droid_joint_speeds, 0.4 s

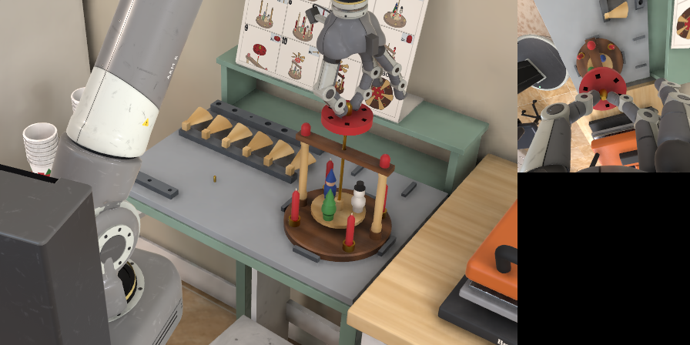R joints 22 26 4 90 -25 73 -3, 613 -207 304, 3 -6 -100, 83 -55 6, 10, tips 0 -18 175, 30 95 176, 0 15 177, -30 95 176. Torso joints 791. Camera -658 -502 1095, 76 28 -59, 35 -94 2

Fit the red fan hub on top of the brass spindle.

[0.00, 0.03, 0.00, 0.02, 0.02, -0.06, 0.02, 1.00, 0.000, 0.000, 0.000, 0.000, 0.000, 0.000, 0.000, 0.000, 0.000, 0.000, 0.000, 0.000, 0.000]
